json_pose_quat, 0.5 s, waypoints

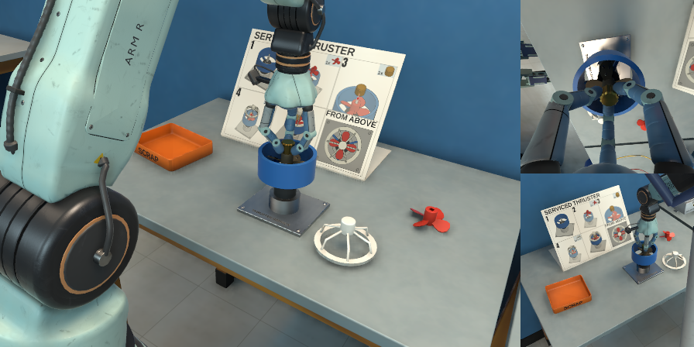R 408 163 149, 0 0 -100, 95 -32 1, 19, tips 0 -16 146, 20 7 147, -12 10 146. Base. Camera -88 -391 521, 53 68 -51, 80 -60 2
{"arm": {"position": [0.408, 0.163, 0.149], "rotation": [0.002, 0.813, 0.582, 0.001], "gripper": 0.019, "thumb": [0.000, -0.016, 0.146], "index": [0.020, 0.007, 0.147], "middle": [-0.012, 0.010, 0.146]}, "base": [0.000, 0.000, 0.000]}

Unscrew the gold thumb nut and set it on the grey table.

{"arm": {"position": [0.411, 0.167, 0.151], "rotation": [0.003, 0.433, 0.901, 0.001], "gripper": 0.004, "thumb": [0.000, -0.008, 0.141], "index": [0.005, -0.002, 0.139], "middle": [-0.002, 0.008, 0.142]}}
